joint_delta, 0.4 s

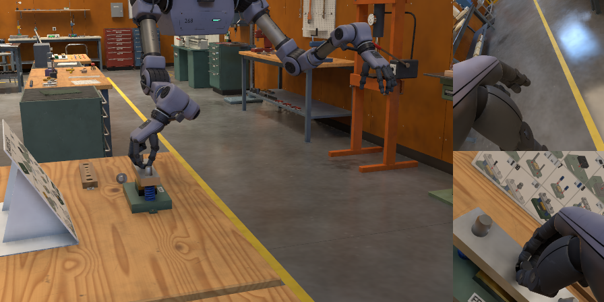R joints 23 6 63 -32 -87 92, 516 -437 119, -1 -1 -100, -4 -100 1, 10, tips 15 34 124, 22 59 125, 5 59 125, -12 43 56, -28 40 51. L joints 26 26 93 25 -82 1, 593 425 293, 0 0 -100, -100 0 0, 96, tips 15 12 123, 26 -105 124, 5 -106 125, -16 -106 122, -40 -102 103. Torso joints 686. Base. Camera 2068 -1019 571, -85 47 -25, 49 87 -1

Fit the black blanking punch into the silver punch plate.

R500500500500500500502t500499500i500501500m500501500r500500500l500500500 B500500500
